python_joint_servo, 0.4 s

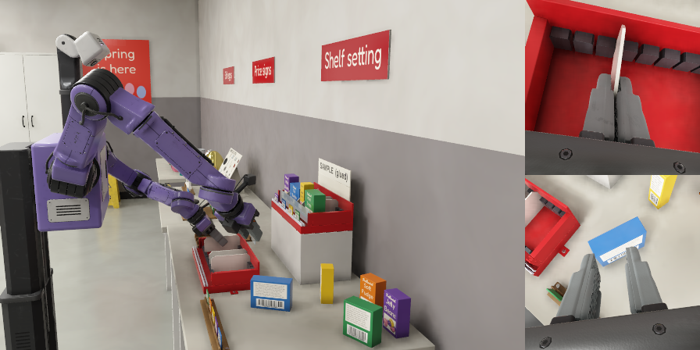R joints 164 36 -19 111 43 -38 84, 520 -348 248, 50 50 -71, 71 -71 0, 28. L joints 42 47 109 119 -12 87 47, 518 143 72, 68 0 -73, 0 -100 0, 7. Torso joints 787. Base. Camera 258 -1559 628, 23 96 -18, 97 -23 0
right.servo_j([2.856, 0.637, -0.323, 1.944, 0.745, -0.662, 1.469])
right.gripper.move(0.028)
left.servo_j([0.731, 0.827, 1.906, 2.080, -0.206, 1.527, 0.826])
left.gripper.move(0.007)
torso.move(0.787)
base.move(0.000, 0.000, 0.000)

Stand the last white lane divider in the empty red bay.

left.servo_j([0.716, 0.819, 1.898, 2.055, -0.216, 1.498, 0.843])
left.gripper.move(0.000)
